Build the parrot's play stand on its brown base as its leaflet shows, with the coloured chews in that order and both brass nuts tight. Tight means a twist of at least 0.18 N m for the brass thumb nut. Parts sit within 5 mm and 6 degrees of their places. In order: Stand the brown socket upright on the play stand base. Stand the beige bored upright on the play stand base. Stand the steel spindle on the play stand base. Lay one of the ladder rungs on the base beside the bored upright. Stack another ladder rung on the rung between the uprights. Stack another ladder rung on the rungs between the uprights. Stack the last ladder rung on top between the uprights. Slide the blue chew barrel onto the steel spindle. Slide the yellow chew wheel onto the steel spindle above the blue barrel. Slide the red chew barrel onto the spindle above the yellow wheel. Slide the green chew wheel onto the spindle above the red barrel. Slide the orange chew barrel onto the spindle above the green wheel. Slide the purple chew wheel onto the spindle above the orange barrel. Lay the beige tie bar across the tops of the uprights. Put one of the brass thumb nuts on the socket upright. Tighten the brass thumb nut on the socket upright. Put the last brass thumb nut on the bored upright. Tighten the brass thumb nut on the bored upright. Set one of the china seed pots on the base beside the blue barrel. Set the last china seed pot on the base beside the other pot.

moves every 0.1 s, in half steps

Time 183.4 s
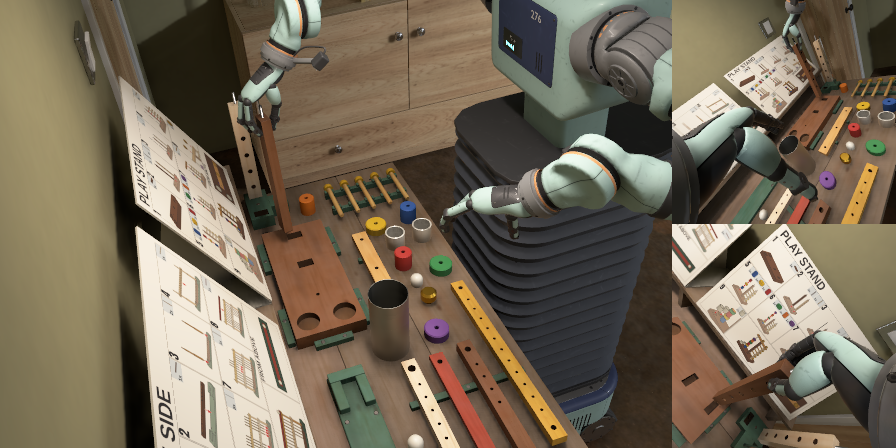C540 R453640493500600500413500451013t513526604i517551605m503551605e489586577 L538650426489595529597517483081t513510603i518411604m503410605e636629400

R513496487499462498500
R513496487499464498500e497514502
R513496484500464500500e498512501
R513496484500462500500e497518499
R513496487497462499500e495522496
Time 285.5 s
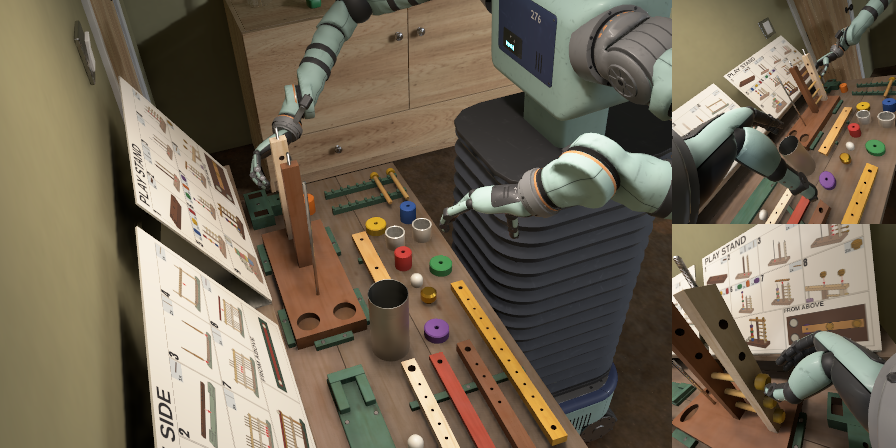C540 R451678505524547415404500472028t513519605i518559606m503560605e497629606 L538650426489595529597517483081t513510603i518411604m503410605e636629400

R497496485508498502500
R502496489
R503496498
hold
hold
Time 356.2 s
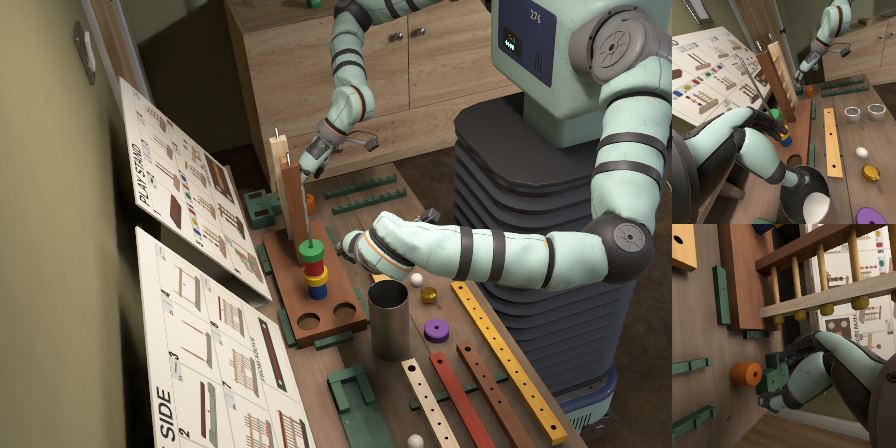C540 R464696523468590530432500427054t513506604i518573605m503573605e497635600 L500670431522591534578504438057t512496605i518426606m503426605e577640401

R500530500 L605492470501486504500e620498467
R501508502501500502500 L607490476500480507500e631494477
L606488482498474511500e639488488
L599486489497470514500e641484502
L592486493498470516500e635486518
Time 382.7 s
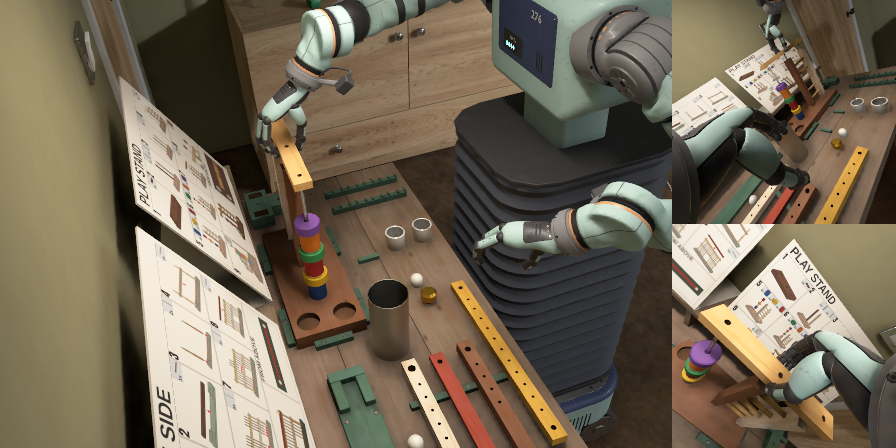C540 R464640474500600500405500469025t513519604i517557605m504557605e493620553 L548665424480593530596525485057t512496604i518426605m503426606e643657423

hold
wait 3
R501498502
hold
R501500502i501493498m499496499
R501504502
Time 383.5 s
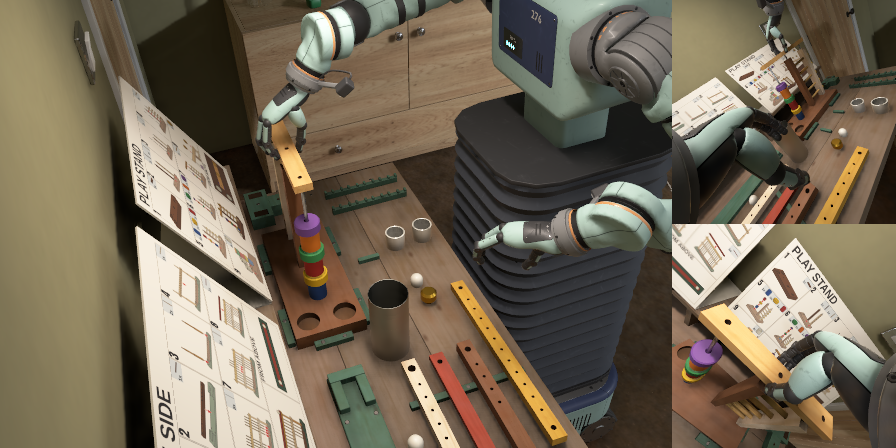C540 R464641474500600500405500469025t513519604i518557605m504557605e493620553 L548665424480593530596525485057t512496604i518426605m503426606e643657423

R501504502
R502504503
hold
hold
hold
hold
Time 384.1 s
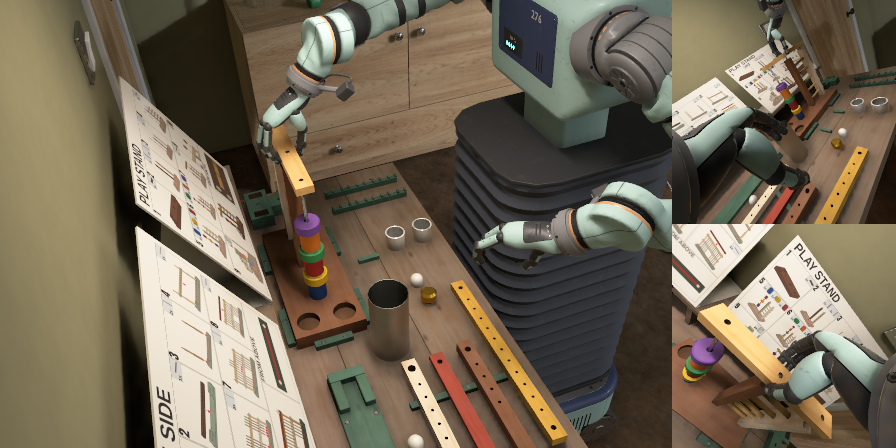C540 R464642474500600500405500469025t513519604i519557605m503557605e493621553 L548665424480593530596525485057t512496604i518426605m503426606e643657423

hold
R502502503
R502506503
R502506503500502500500
R501506504
R501508504
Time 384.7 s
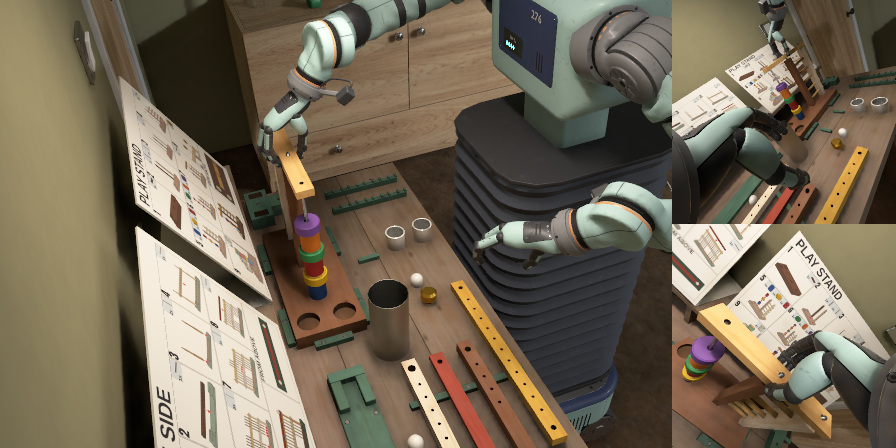C540 R464645474500600501405501469025t513519604i519557605m503557605e493622553 L548665424480593530596525485057t512496604i518426605m503426606e643657423

R502508503501502502500
hold
hold
hold
R499500503t501506499i499497500m500498500 L505502487501490497500t501498500i500501500
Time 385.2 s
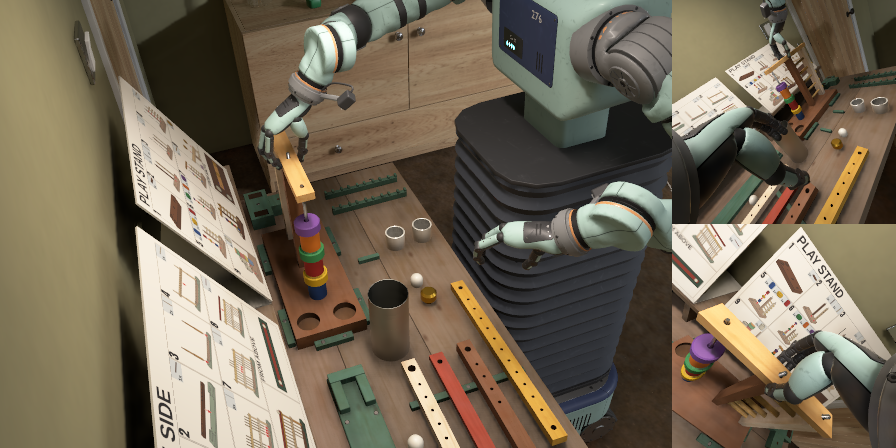C540 R464646474500600501405500470025t513519604i519557605m503557605e493623553 L548665424480593530596525485057t512496604i518426605m503426606e643657423

Rt500499500i500499500m500499500 L510508469499482496500t501494500i500504500m501502499
R502500503i500501500m500501500 L513514455497474492500t500497500i500503500m501502500
Rt500499500i500502500m500502500 L515518447497468492500t500497500m500501500e509504513
Rt500499500i500503500m500503500 L517520443497466492500t499500500m500502500e507508517
R502494503t500497500i500503500m500503500 L516520441498466489500t500500501e505506511
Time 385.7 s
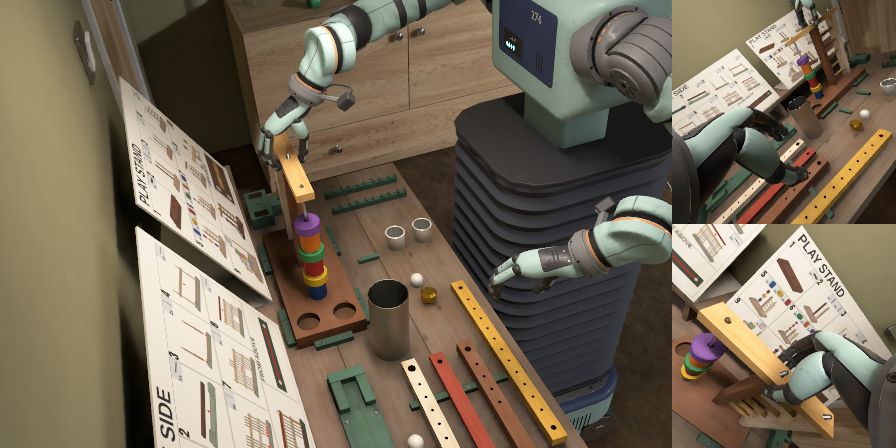C540 R464646474500600501405500470030t513517605i519559605m503559606e493623553 L551670411479595524598519509051t513492604i518429605m503428605e647658426

R502476503t500492500i500508500m500509500 L516518441496464491500t500501500
R502458503t500494500i500508500 L517518440496464491500
R506452513497498502500i499506500m501506499 L519520442496464491500
R511458524492498503500 L516520441496464491500
R520478537488500503500 L516518441496466491500e489510502
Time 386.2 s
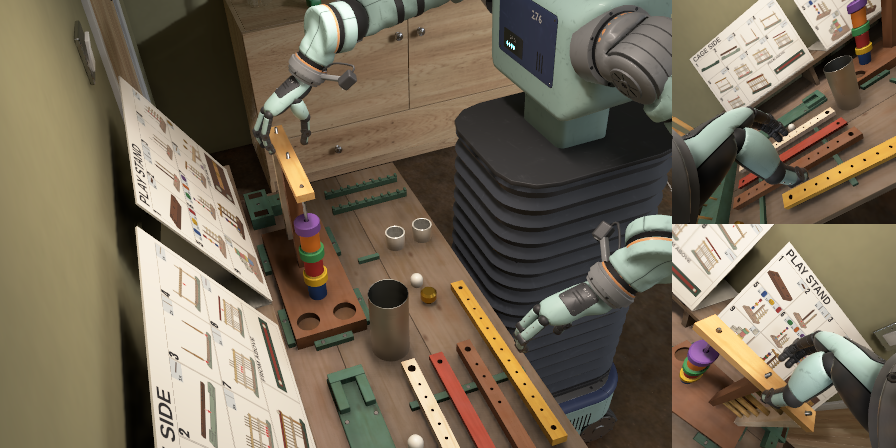C540 R465637476498600498405498469045t512510605i518568605m503568605e492620555 L556676394482597516591511541051t513493604i518429605m504429605e647658428

R527498554486498507500i500501500 L516518441496466491500t500499500
R536508572480498509500 L516518441496464491500
R544516584473498511500 L516518441496464491500
R546522590472496512500 L516518441496464491500
R544526594472496512500 L516520441496464491500e474514493
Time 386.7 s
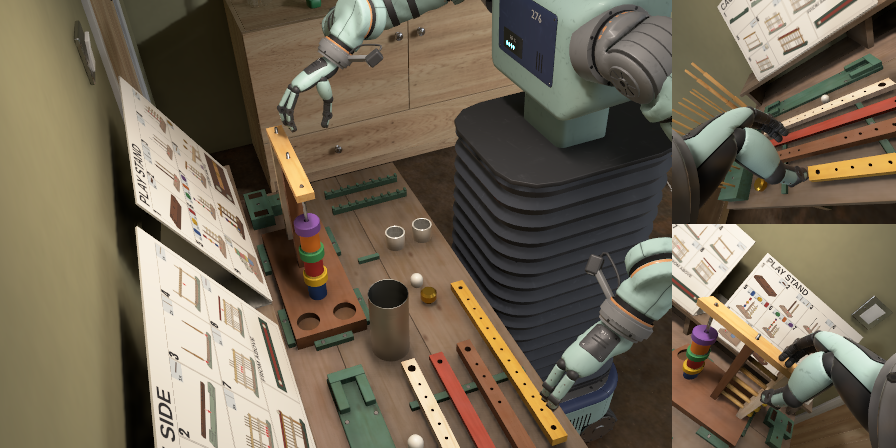C540 R473640492490597479406484469046t512510605i518568605m504568605e492633580 L560682378486598510575505566051t513492604i518429605m504429605e643660426

R537534594472498512500 L516520441496466491500e471516493
R528542592470498513500 L515518439496466491500
R520550590468496514500 L515518439496464491500
R512554589470496516500 L516518441496464491500
R507556585471498515500 L514518442496466491500
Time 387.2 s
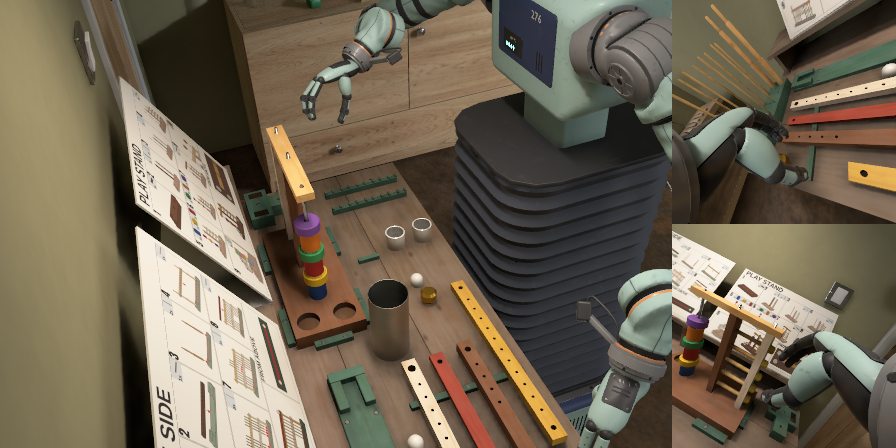C540 R480652518479584450411462475046t512510605i518569605m504568605e513648617 L565689360493600504547500588050t513492604i518429605m504429605e636663423

R505556579471498515500 L512520443496468491500
R504548563476496511500 L513526448496470491500
R504536548482496510500e577500550 L512534453497472492500
R502520528e543500524 L506542467497482495500
R501506509497500502500e514502507 L502542484498492497500
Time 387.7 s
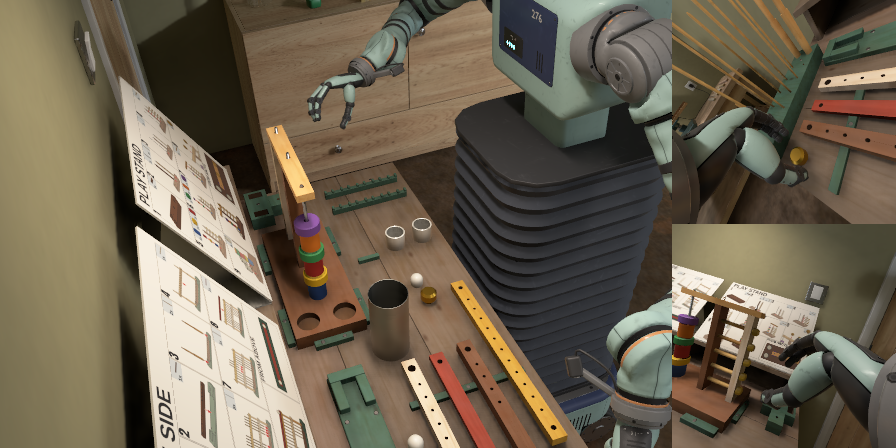C540 R480663533473571435415450480046t512510605i518569605m504568605e535649636 L568698346499600501524499597050t513492604i518429605m504429605e627664420

L502524496
L500506500
L501496502497500499500
hold
L501496502
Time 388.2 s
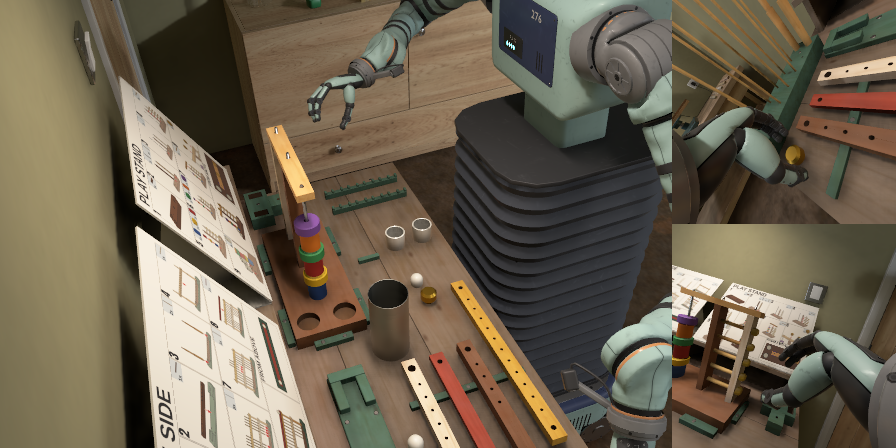C540 R480663533473571435415450481046t512510605i518569605m504568605e535649636 L568701346500600500522500597050t513492604i518429605m504429605e626665420

R501498502
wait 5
L500496500
hold
hold
hold
L503494498500510500500t500498500i500502500
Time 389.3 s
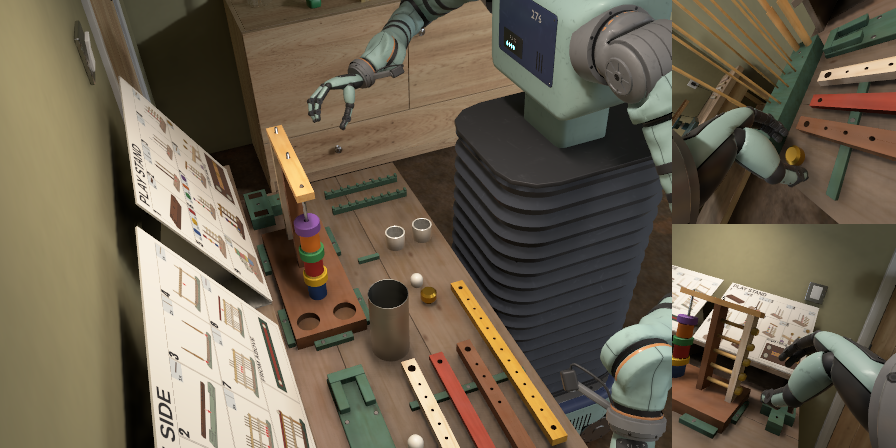C540 R480663532473571435415450481046t512510605i518569605m504568605e536650636 L568701345500600500522500597050t513492604i518429605m504429605e626665420

L507494496500522500500t500493500i500504500m500502500
L510496493500530500500t500498500i500501500m500501500
L509498492501534502500t500501500m500502500
L508496490501538502500i500499500m500501500
L508494490500536500500
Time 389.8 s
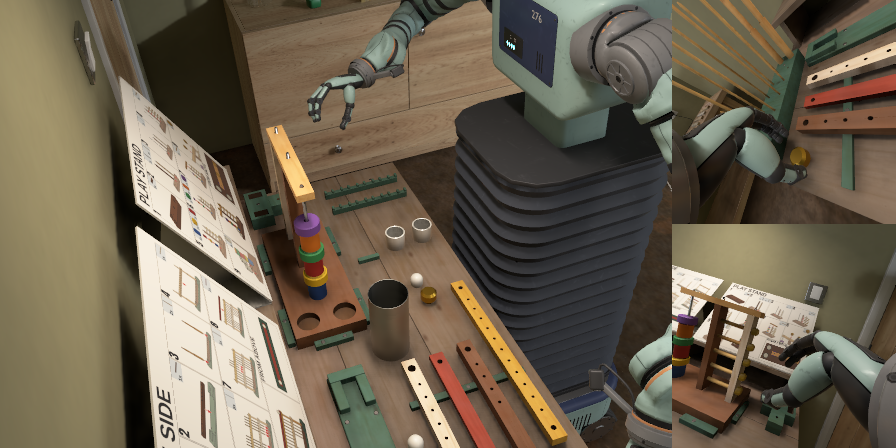C540 R480663533473571435415450481046t512510605i518569605m504568605e536650636 L570701343500600501546499589046t513489604i518431605m504430605e632659417

L509496492500530500500
L506496494500524500500
L503496498498514501500
hold
L501496502
